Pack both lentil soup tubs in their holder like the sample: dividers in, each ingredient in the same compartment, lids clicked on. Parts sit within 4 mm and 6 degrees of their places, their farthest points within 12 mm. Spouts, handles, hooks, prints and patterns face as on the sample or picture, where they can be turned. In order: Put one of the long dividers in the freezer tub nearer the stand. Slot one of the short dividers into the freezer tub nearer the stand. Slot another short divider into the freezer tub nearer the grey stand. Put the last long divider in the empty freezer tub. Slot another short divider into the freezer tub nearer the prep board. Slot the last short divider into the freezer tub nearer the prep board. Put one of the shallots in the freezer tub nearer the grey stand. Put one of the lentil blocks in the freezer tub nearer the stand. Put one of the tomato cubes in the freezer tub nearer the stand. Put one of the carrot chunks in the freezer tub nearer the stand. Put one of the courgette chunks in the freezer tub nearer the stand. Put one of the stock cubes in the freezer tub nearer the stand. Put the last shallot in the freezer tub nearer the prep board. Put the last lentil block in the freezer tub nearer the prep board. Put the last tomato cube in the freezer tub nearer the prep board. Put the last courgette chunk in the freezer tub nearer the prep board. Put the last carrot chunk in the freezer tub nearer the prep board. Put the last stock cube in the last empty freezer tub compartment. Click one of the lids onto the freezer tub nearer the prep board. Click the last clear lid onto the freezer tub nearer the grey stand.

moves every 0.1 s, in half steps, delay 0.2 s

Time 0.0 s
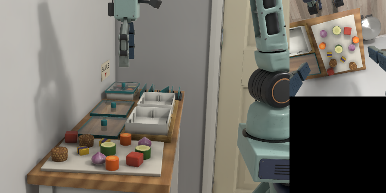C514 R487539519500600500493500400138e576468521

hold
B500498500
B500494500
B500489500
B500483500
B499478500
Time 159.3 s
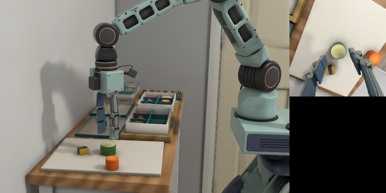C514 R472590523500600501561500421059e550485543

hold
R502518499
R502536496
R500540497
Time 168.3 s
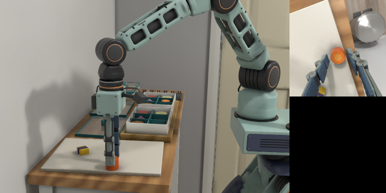C514 R478598496500600500487500401046e551492529

hold
hold
R498470501500500500496
R500440503
R507420515
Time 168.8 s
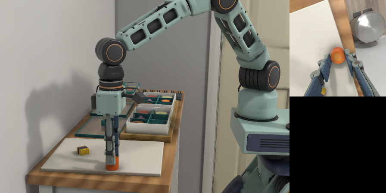C514 R478598496501600501487501401036e551492529

R514420532
R525444559
R533474583
R535494592
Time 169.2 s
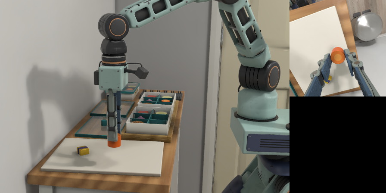C514 R480581501500600500487500401036e556486534

R536500593500500500500
R539502594
R539502594
R536504593
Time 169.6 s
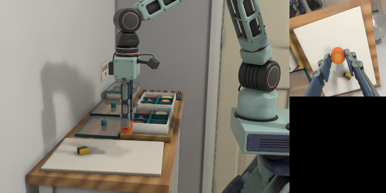C514 R489580524499600499487499401036e567475549

R537504595
R538502592
R538502592
R536502593
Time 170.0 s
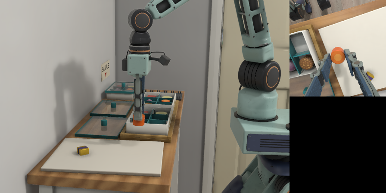C514 R498581545499600499487499401036e575470560

R536502593
R538502592
R538502592
R537504590
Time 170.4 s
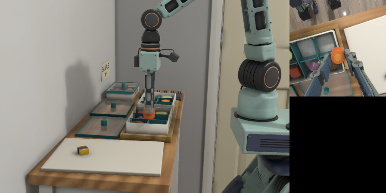C514 R505581563500600500487500401036e581468566

R532506584
R523510560
R513512533
R505508514
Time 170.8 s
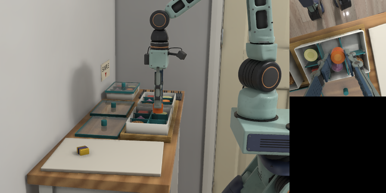C514 R513582582500600499487499401036e587467572

R501504504
hold
hold
R500512500
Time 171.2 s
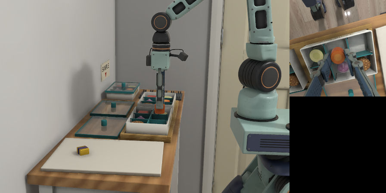C514 R514584585500600500487500401036e587467573

R501528502
R501540502
R500542500
R500540500
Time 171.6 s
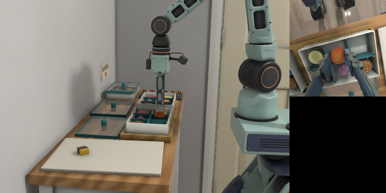C514 R514589585500600500487500401036e583467571

R500534500500502500510
R500518500500502500504
R500504500
hold
